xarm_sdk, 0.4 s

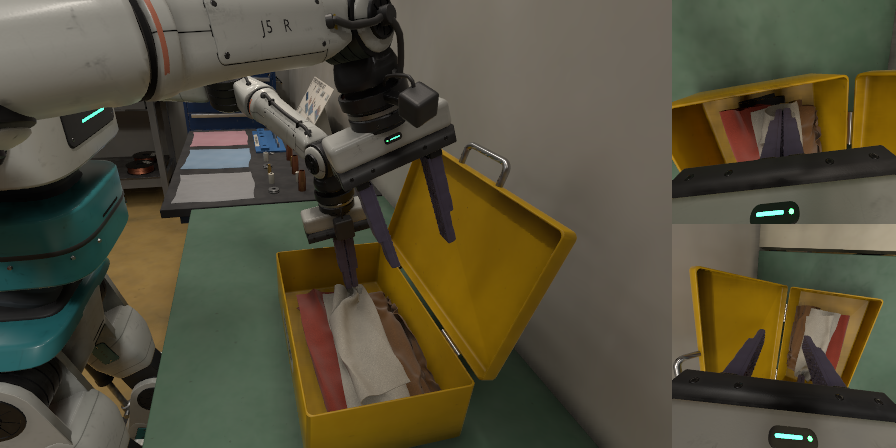R 588 -299 270, 38 1 -93, -93 -3 -38, 65. L 562 -78 59, 19 1 -98, 98 3 19, 1. Base. Camera 398 -687 511, 19 87 -46, 98 -20 3
right.set_servo_cartesian([588.1, -298.9, 269.8, -157.8, 0.1, -88.1])
right.set_gripper_position(428)
left.set_servo_cartesian([562.4, -77.6, 59.0, 168.8, 0.0, 91.9])
left.set_gripper_position(9)
base.move(0.0, 0.0, 0.0)

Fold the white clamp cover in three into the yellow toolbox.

right.set_servo_cartesian([588.2, -299.1, 269.6, -158.0, 0.1, -88.1])
left.set_servo_cartesian([561.5, -77.2, 58.0, 168.8, 0.0, 91.8])
left.set_gripper_position(10)
